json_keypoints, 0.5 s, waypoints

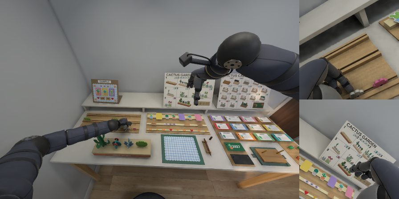R 487 -149 467, 0 0 -100, 100 0 0, 96, tips 15 -12 123, 21 106 124, 4 106 125, -13 107 122, -28 104 102. L 567 220 27, 0 -18 -98, -100 -9 1, 5, tips 15 -32 124, 15 -62 125, 6 -44 74, -10 -40 66, -21 -39 60. Base. Head 5 41. Camera 134 7 727, 75 6 -66, 8 -100 0
{"right": {"points": [486.7, -149.5, 587.3, 428.6, -149.4, 467.3, 544.6, -149.4, 467.3], "thumb": [14.9, -12.0, 123.1], "index": [21.1, 105.6, 124.2], "middle": [3.9, 106.3, 125.3], "ring": [-12.5, 106.7, 121.6], "little": [-28.1, 104.4, 102.2]}, "left": {"points": [566.5, 241.3, 145.0, 554.5, 218.6, 27.1, 579.7, 220.9, 26.8], "thumb": [15.1, -32.5, 124.0], "index": [15.4, -61.7, 125.2], "middle": [6.3, -43.9, 74.2], "ring": [-9.5, -40.4, 65.7], "little": [-21.0, -38.9, 59.5]}, "base": [0.0, 0.0, 0.000], "head": [0.080, 0.719]}

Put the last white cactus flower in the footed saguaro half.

{"right": {"points": [486.7, -149.3, 587.3, 428.6, -149.3, 467.4, 544.6, -149.2, 467.3]}, "left": {"points": [566.4, 241.8, 145.2, 557.1, 219.4, 27.2, 577.0, 221.3, 27.0], "thumb": [15.2, -38.8, 124.1], "index": [16.0, -55.3, 125.4], "middle": [6.3, -43.6, 73.9], "ring": [-9.5, -40.5, 65.4], "little": [-20.7, -38.8, 59.5]}, "base": [0.1, 0.0, -0.001], "head": [0.082, 0.721]}
